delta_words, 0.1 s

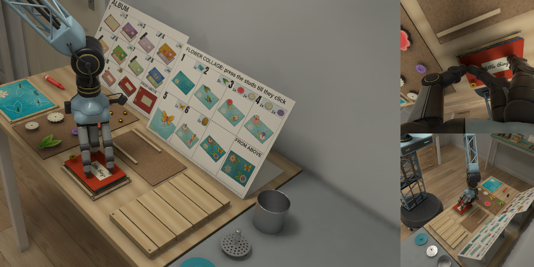R -232 791 993, -1 100 -1, 38 0 -93, 0, tips 0 -11 172, 30 95 176, 0 9 175, -30 95 176. Base. Camera 1666, 6 59 81, 100 -10 0

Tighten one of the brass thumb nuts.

R left 4 down 5 away 2 cw 24t500508496i500500500m500481490r500501500 B500500500
